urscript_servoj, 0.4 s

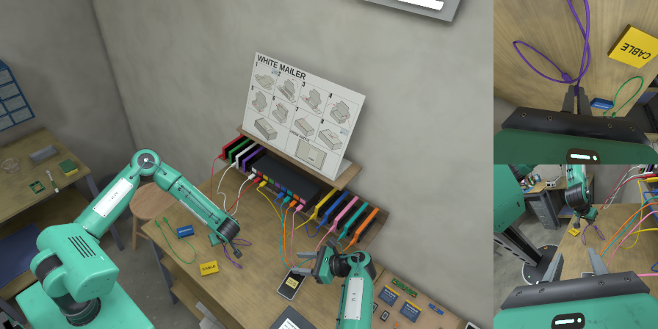R joints 107 52 -114 78 -15 83 -96, 610 -256 250, -30 83 -48, 94 34 0, 51. L joints 105 13 -121 99 87 -85 152, 579 98 64, 17 44 -88, -93 36 0, 7. Torso joints 530. Base. Camera 72 -541 1256, 52 50 -69, 69 -73 -1
servoj([1.8713, 0.9048, -1.9937, 1.3642, -0.2691, 1.4524, -1.6723]) # right
rq_move(137) # right
servoj([1.8403, 0.2278, -2.1163, 1.7202, 1.5239, -1.4881, 2.6488]) # left
rq_move(239) # left
set_torso([0.530])
set_base([0.000, 0.000, 0.0000])

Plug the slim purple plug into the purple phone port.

servoj([1.8702, 0.9047, -1.9940, 1.3642, -0.2695, 1.4516, -1.6732]) # right
servoj([1.9402, 0.2693, -2.0824, 1.8214, 1.5041, -1.4722, 2.4608]) # left
rq_move(255) # left
set_base([0.000, 0.000, -0.0003])
